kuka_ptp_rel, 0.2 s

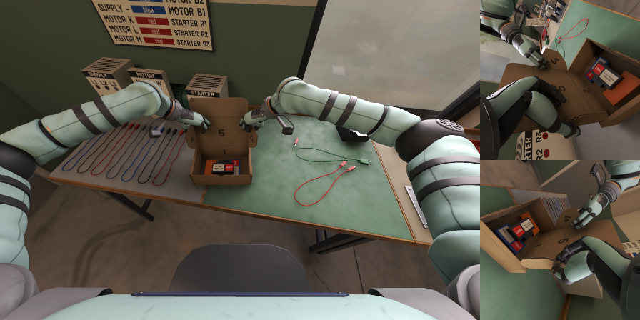R joints 73 46 -64 94 98 -58 -17, 535 -41 1032, 34 -2 -94, 7 100 1, 3, tips 13 35 101, 18 46 102, 4 55 104. L joints 63 60 -56 101 104 -60 -24, 527 149 1033, 34 4 -94, -14 99 -1, 45, tips 12 1 104, 17 -55 106, 3 -57 106. Torso joints 315. Base. Head 0 50. Camera 101 0 1435, 59 0 -80, 0 -100 0

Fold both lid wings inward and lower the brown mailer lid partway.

R: PTP_REL {A1 -0.17, A2 -0.54, A3 0.56, A4 -1.08, A5 2.89, A6 -0.90, A7 -4.56}
R: GRIP(0.0)
R: SET_thumb({thumb_x 1.0, thumb_y 7.6, thumb_z -4.5})
R: SET_index({index_x -0.8, index_y -5.3, index_z -2.4})
R: SET_middle({middle_x 0.1, middle_y -1.9, middle_z -0.9})
L: PTP_REL {A1 -0.27, A2 -0.42, A3 0.55, A4 -0.96, A5 2.63, A6 -0.79, A7 -4.02}
L: GRIP(38.0)
L: SET_index({index_x 0.0, index_y 2.5, index_z 0.0})
L: SET_middle({middle_x 0.1, middle_y 3.7, middle_z 0.0})
